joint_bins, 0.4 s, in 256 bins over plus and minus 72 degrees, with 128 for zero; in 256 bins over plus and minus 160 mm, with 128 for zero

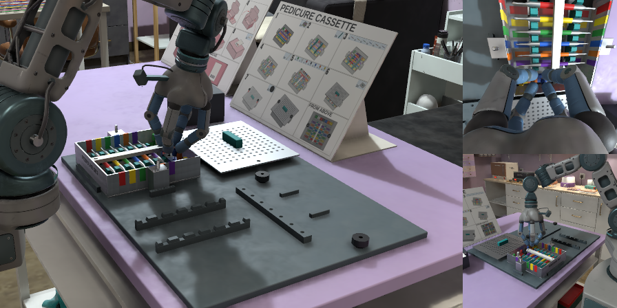R joints 57 -73 25 97 -27 62 -6, 483 46 75, -17 17 -97, 70 71 0, 18, tips 0 -19 157, 18 0 157, 0 19 157, -18 0 157. Torso joints 552. Base. Camera -19 -1006 544, 48 79 -39, 86 -51 2

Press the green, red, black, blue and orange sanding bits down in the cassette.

127 130 126 127 125 131 131 28 128 128 128 128 128 128 128 128 128 127 128 128 128 128 128 128
